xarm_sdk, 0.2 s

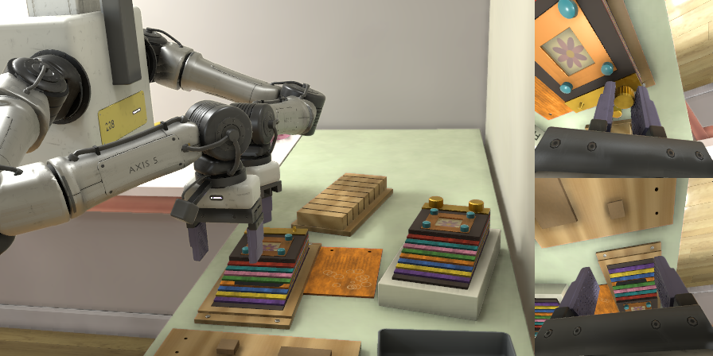R 407 -375 143, 0 0 -100, -100 0 0, 70. L 370 -86 82, 0 0 -100, -80 60 0, 24. Base. Camera 690 -1206 524, -24 92 -30, 97 23 -6
right.set_servo_cartesian([407.5, -374.7, 142.6, -179.9, 0.0, -90.1])
right.set_gripper_position(633)
left.set_servo_cartesian([369.9, -86.2, 81.5, 179.9, 0.0, -126.6])
left.set_gripper_position(213)
base.move(0.0, 0.0, 0.0)

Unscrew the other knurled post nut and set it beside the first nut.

right.set_servo_cartesian([407.5, -374.9, 142.8, -179.9, 0.0, -90.1])
left.set_servo_cartesian([369.9, -86.2, 83.5, 179.8, 0.0, -126.6])
left.set_gripper_position(0)
base.move(0.2, 0.0, 0.0)
